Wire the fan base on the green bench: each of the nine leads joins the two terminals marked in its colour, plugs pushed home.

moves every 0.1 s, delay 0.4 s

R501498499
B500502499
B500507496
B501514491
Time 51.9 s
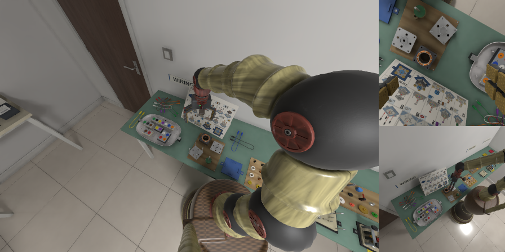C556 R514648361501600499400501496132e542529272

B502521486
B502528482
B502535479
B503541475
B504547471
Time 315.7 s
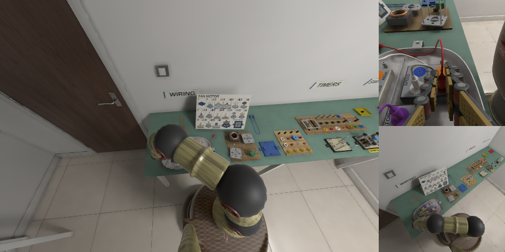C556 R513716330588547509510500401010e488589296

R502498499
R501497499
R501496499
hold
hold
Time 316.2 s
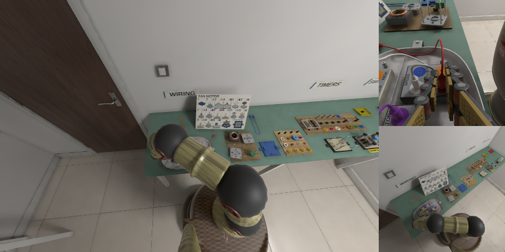C556 R513716329587548509510499401010e488588296

hold
R501497499501500500510
R501498499
hold
R501499499
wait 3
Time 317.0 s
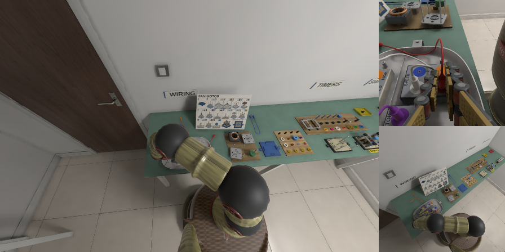C556 R513716329587549509510500401010e489587295

R500498499
R496492498
R490485498
R484479497
R481475497
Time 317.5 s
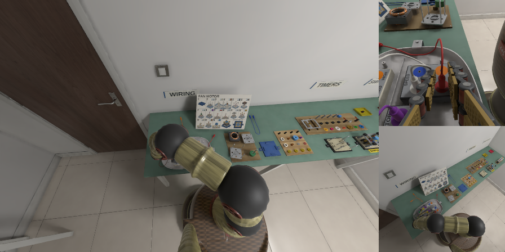C556 R513716329587549509510500401021e489587295

R482474499500502501500
R488474503500506503500
R502475511500514507500
R514475518500522510500
R524475523502529513500
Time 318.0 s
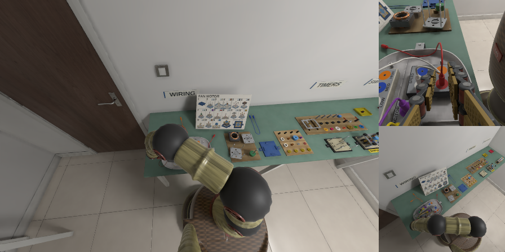C556 R507709328587549509510500401021e489583292

R527474526503532514500
R529476528505533515500
R529480528507533514500
R530486529510533513500
R532492530511533511500
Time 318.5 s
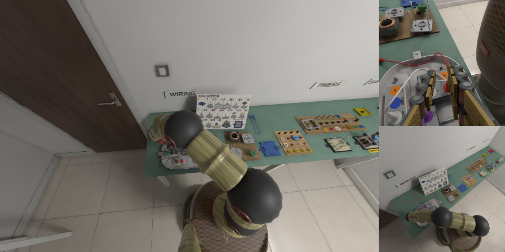C556 R508697335578561485481501402021e501572298

R533496531512533510500
R533497531513533509500
R532500530515533507500
R531503529515533505500
R528509526516533503500
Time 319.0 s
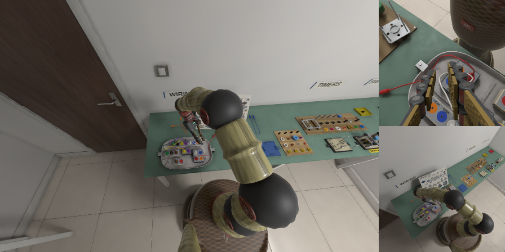C556 R523689350541581458428500431021e525563306

R526514525517533502500
R524521523517533500500
R522525521516533498500
R519528519515532496500
R517528516514529495500
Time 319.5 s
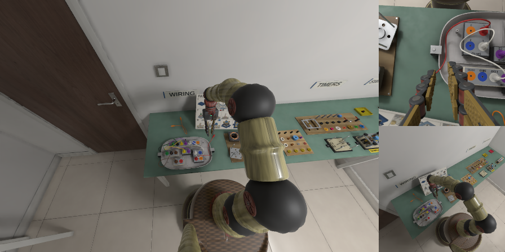C556 R538691366506594466401501485021e542560307

R512524513511523495500
R508521509508516496500
R504517504504509497500
R501513500502503498500
R500506499
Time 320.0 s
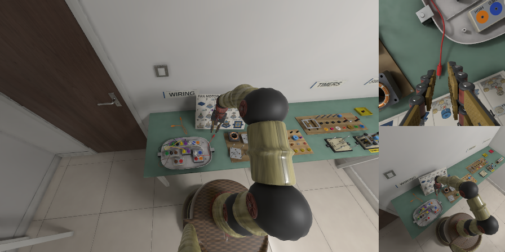C556 R548704378497600492409501542021e549562306

R500502498
hold
hold
hold
hold
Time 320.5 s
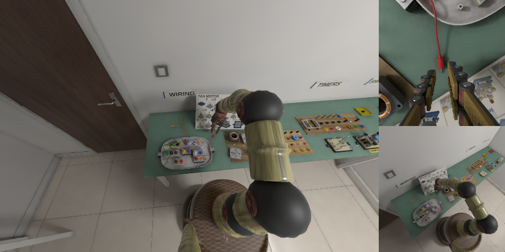C556 R551712381501600500417501556021e549566308

hold
R500499499
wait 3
R500503496500499501500
R498509493500498501500
R497518490500498501500
R497524490500498500500
R499525492500498500500
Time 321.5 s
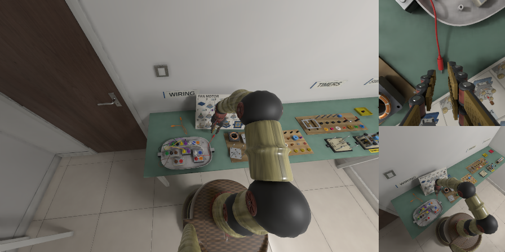C556 R550713380501600500417501555021e549566308

R500522496
R500516499
R500510499
hold
R501499499
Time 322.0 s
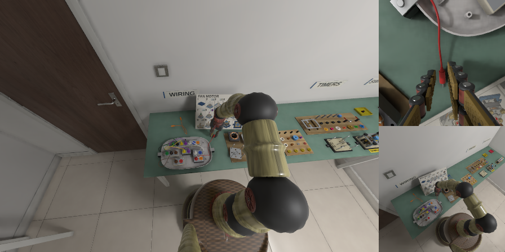C556 R549723377500600499415500552021e549571311

hold
hold
R501499500500500500490
Re500509493
hold
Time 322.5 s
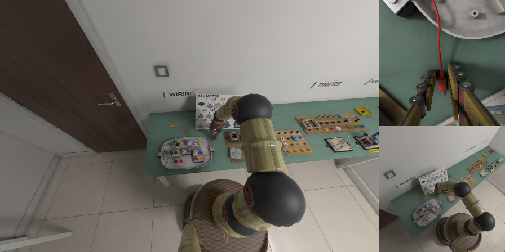C556 R549728376500600500415500552021e549574314

hold
Re500505497
R500499499500500500497
hold
hold
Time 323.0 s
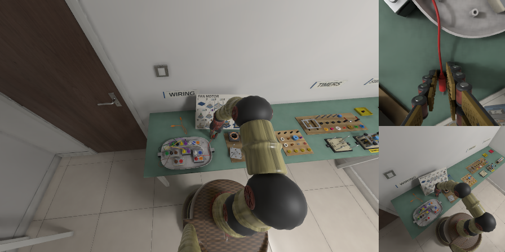C556 R549728377500600500415500552012e549575313

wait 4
R501498499
R501493499
R501487499
R500479499
R500475498
R501478499
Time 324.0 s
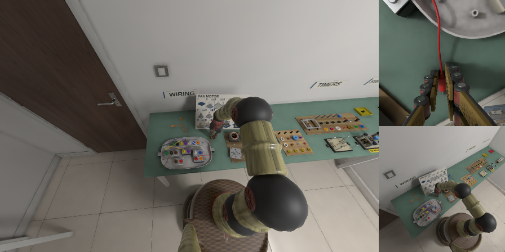C556 R549728377500600500415500552011e549575312

R501486499
R501494499
hold
hold
R498492498500502501500
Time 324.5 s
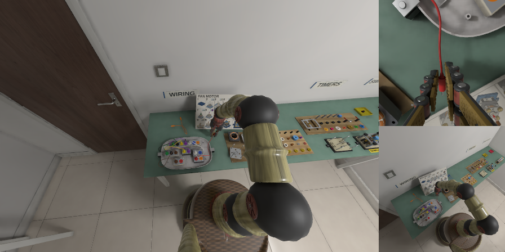C556 R549719377500600500415500552011e549570308

R495484495499504501500
R489471492498506502500
R484461490497509502500
R478452488496512503500e494480479
R474449484495514505500e495481476
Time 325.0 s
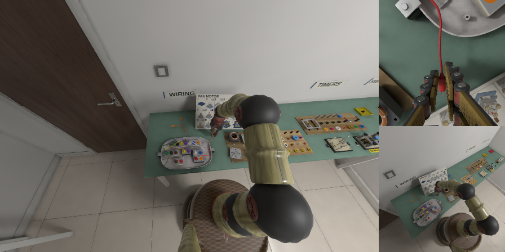C556 R549717376500600500415500553011e549568306

R468451481494515507500
R462457477492515509500
R457466474490515511500
R453473472490515512500
R450479471490515514500
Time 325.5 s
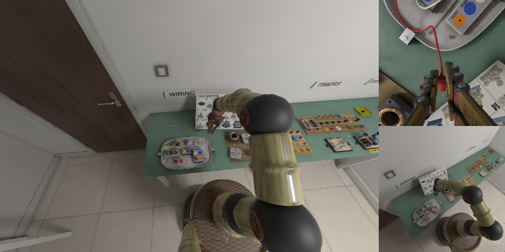C556 R540697371495600495426500567011e547558295

R449481469491514515500
R449482468492514516500
R449482468492514517500
R451486468493515518500
R454492469493514519500
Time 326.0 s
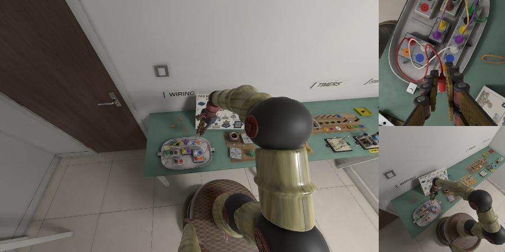C556 R517681359475596485447500585011e544551285

R462505471494513520500
R473519475495511521500
R485527482496509519500
R493529487497507516500
R496532488498506515500
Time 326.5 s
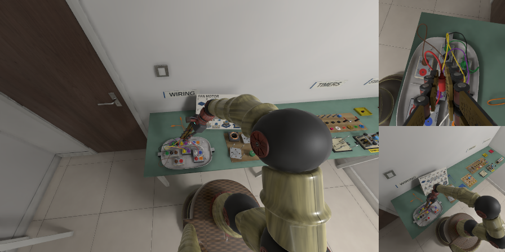C556 R491674343446582483470499595011e544548276

R497534486498506514500
R499535485499504510500
R501535485499503507500
R502532485
R502528486
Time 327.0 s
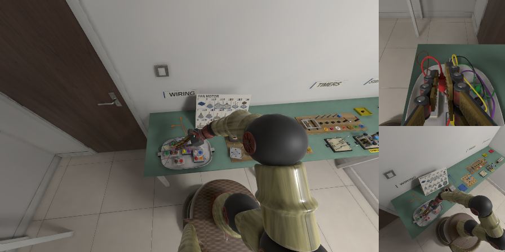C556 R482687333421561488485500599011e545559282

R502519489
R502512492
R502505496
hold
hold
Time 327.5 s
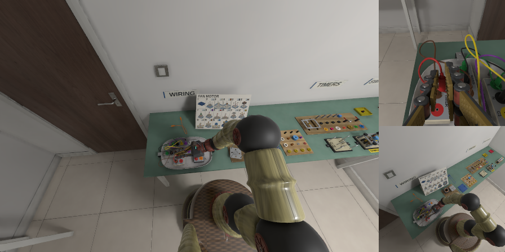C556 R482705326415551490489500599011e545572292

hold
hold
hold
R507505498
R512510497
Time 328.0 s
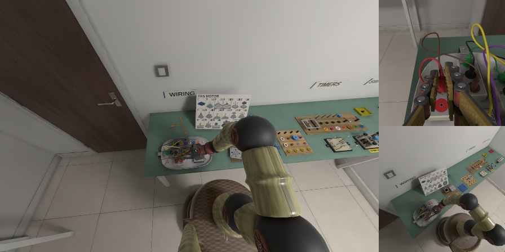C556 R482708325415551491489500599011e545575294

R510511497e504510512
R503507499
R498505499
R497504499
R499503499
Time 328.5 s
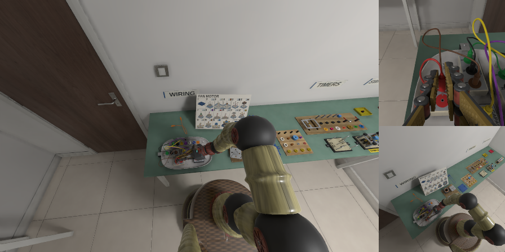C556 R485711324415551491489500599011e546576295

R501503499
R502502498
R503501498
R505501499
R508500499
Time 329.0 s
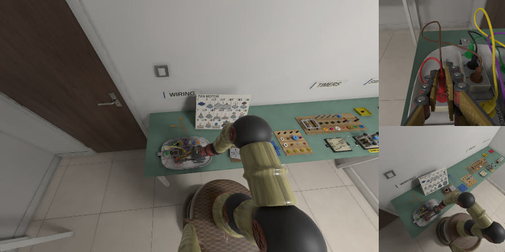C556 R484715324415551491489500599011e546579298

R509500499
R508501499
hold
hold
hold
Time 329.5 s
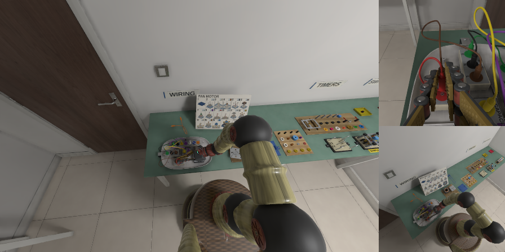C556 R486715324414551491489500599011e547580299

hold
R502499498500500499495
hold
Re500498512
R502499499500500500500
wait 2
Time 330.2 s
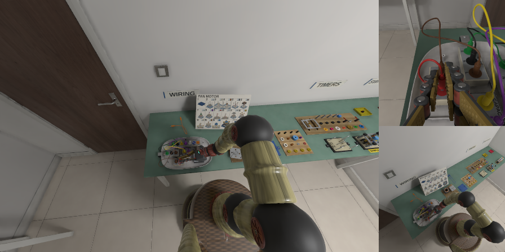C556 R487715324414551491489500599011e548580299

hold
Re499497505
hold
hold
R502501499
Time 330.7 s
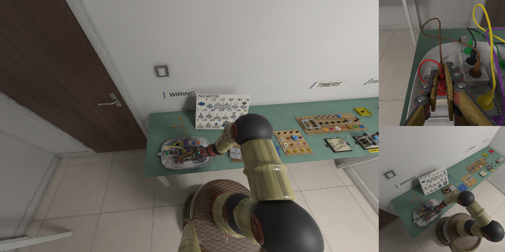C556 R487715324414550491489500599011e548580300

R502505499
R501509499
R501512499
R500512499
hold
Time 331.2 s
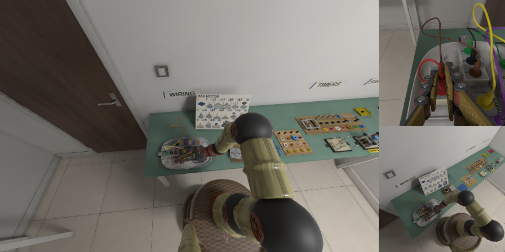C556 R487715324414550491489500599011e548580301

hold
R499510499
R499511499
hold
hold
hold
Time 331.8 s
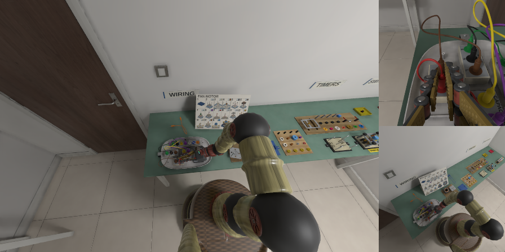C556 R486717325413549491489500599011e547583304

R499511499500501497510
R499511499500501497505
hold
hold
R498510499500500497500
hold
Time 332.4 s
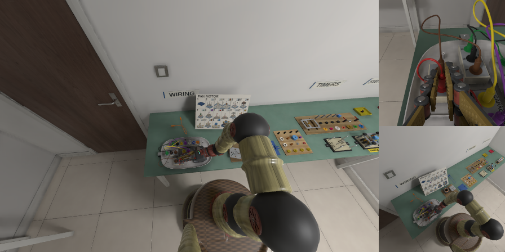C556 R487717326413549491490499599011e547583305

hold
hold
hold
hold
hold
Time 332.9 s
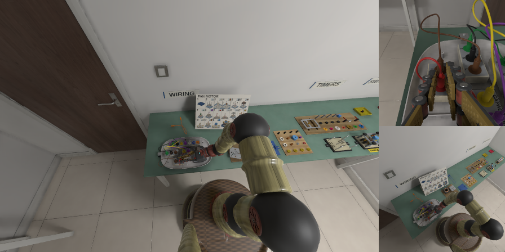C556 R487718326413549492490499599015e547583304

hold
R499506497
R499500497
R499491497
R500481498
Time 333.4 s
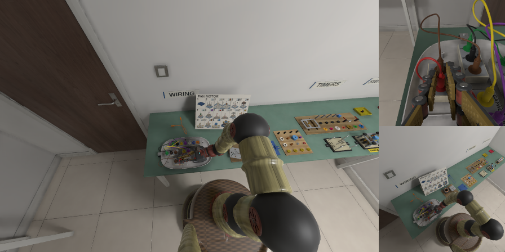C556 R487718326413549492490498599015e547583304

R501476498
R502480497
R502488498
hold
hold
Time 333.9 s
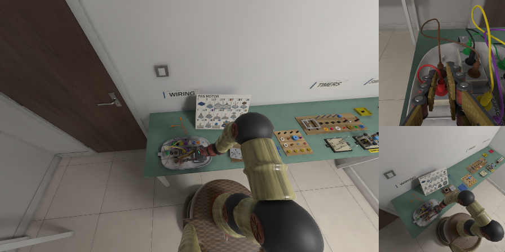C556 R487713324414551491490499599016e548579300

hold
R501498499
hold
hold
R501498499
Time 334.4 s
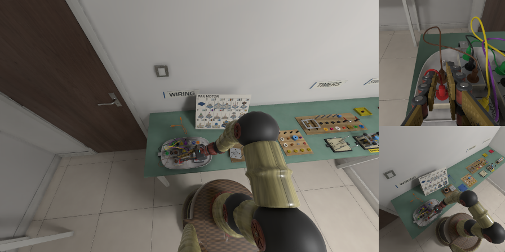C556 R487709324415551491490500599016e548574297

hold
hold
R501498499500500500494
hold
hold
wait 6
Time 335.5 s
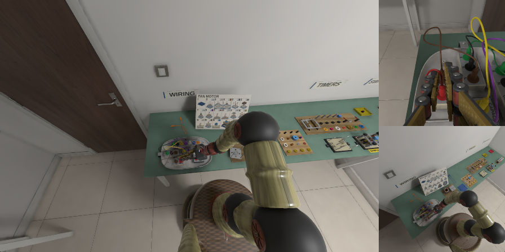C556 R487709324415551491490500599009e548574297

hold
R501501499
R501505499
R501508499
R500510499
R500510498
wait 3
R501497499
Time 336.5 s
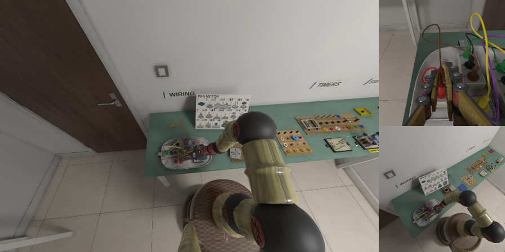C556 R487712325414551491489500599009e547577300

R501495500
R501494500
R502496499500500500497
hold
hold
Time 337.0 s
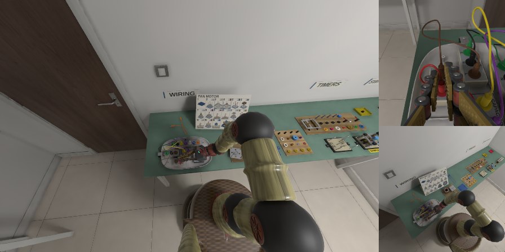C556 R487714324415551491490500599010e547578300

hold
R501498499500500500503
hold
R501498499
hold
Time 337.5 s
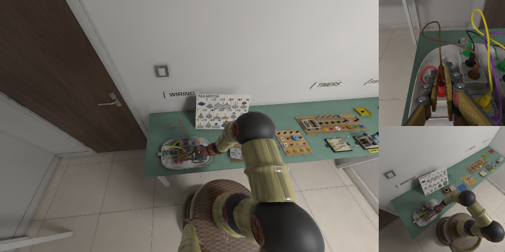C556 R487713324415551491490500599009e547577299

hold
R501499500500500500497
hold
hold
R500498499500500500513
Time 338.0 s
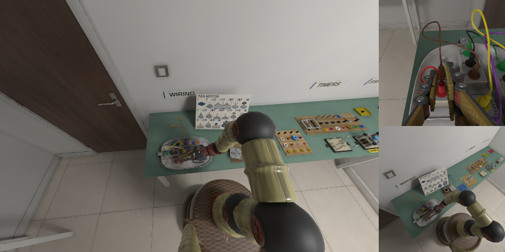C556 R487713324415551491490500599012e547577299

hold
hold
hold
hold
hold
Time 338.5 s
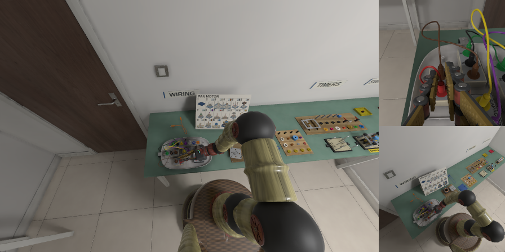C556 R487713325415551491490500599011e547577300

hold
hold
hold
hold
hold
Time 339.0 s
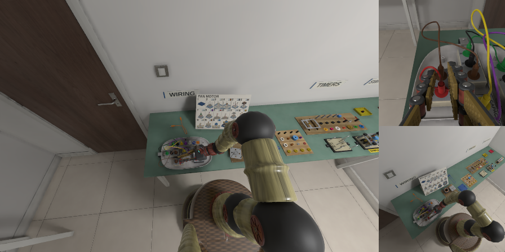C556 R487713325415551491490500599024e547577300

hold
R502500499
R502502499
R503504499
R503505499
R502504499
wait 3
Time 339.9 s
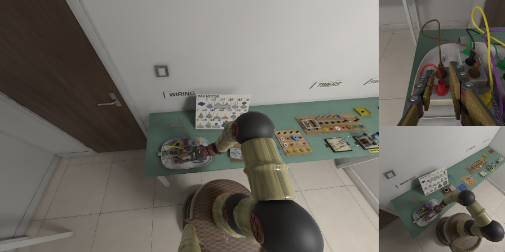C556 R487714325415551491489500599025e548578300

R501498499501500500475
hold
hold
hold
hold
hold
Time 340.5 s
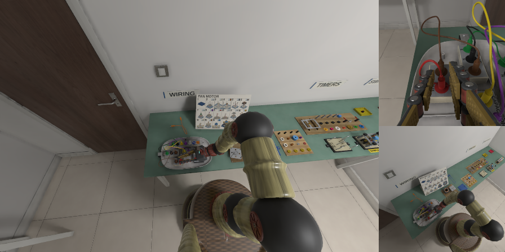C556 R488715325415551491490500599025e548579301

hold
hold
hold
hold
hold
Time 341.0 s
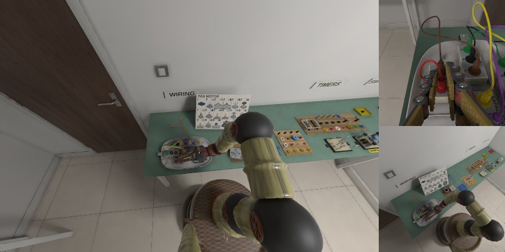C556 R488715324415552491489499599012e548579301

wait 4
R501496500
R502495500
R502493500500500501500
hold
R502493500
